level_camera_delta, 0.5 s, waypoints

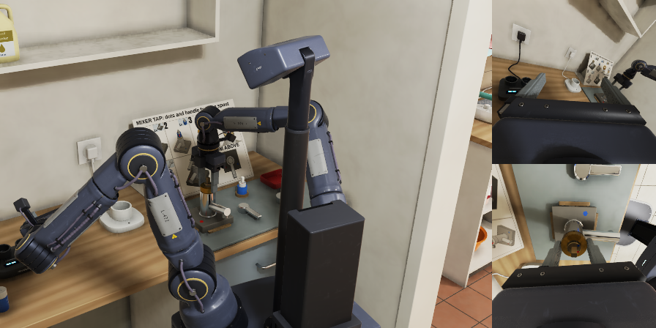R -87 886 1720, 0 100 0, 70 0 -72, 48. L -439 753 1315, -10 7 99, 91 -40 12, 110. Base. Camera 1843, 2 42 91, 100 -4 0

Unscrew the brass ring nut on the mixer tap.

R500500500500374500490 L500500500500500500500 B500500500
